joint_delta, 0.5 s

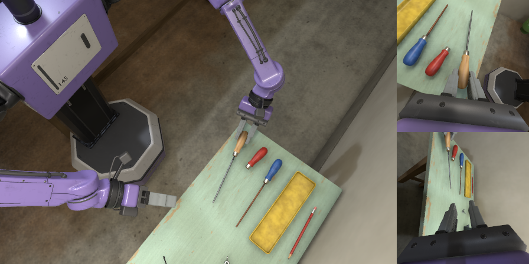R joints 153 36 13 125 -21 18 59, 569 -170 147, 75 43 -49, 49 14 86, 30. L joints 113 24 34 67 13 -59 108, 635 130 38, 7 -62 -78, -99 -13 0, 24. Torso joints 668. Camera 696 -222 902, -20 31 -93, 84 55 0

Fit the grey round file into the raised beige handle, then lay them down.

R521525478511490486493500 L478499500492499514479476
